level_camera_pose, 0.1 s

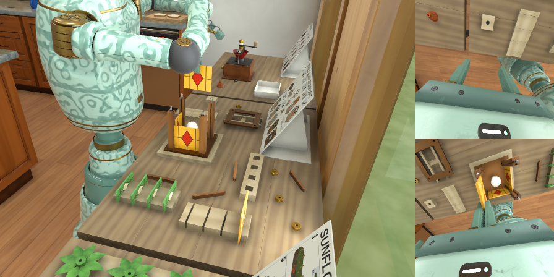R -26 369 1108, 0 100 -1, -31 -1 -95, 3. L -53 427 1502, 2 100 1, -34 1 -94, 64. Base. Camera 1468, 1 51 86, 100 -3 0
R494592527500600499469499405003 L487607625502600501466501406064 B500500500

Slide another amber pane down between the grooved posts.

R493595529500600500474500404000
